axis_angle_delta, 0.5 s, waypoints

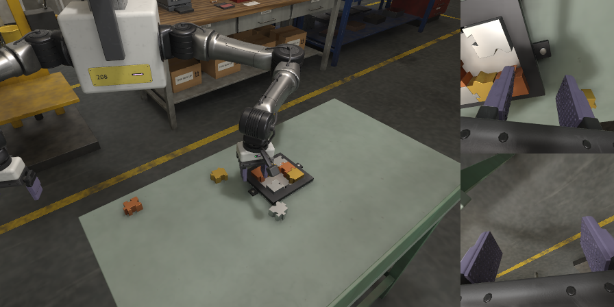R 529 -239 99, 0 0 -100, 0 -100 0, 94. L 516 394 68, 0 1 -100, 6 -100 -1, 51. Base. Camera 1139 226 690, -75 12 -65, 16 99 0

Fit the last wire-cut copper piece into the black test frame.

right position: 0.0 0.0 0.0
left position: 1.1 -17.6 0.0; rotation: 0.00 0.00 -1.00 31.8
base: 0.0 0.0 0.0
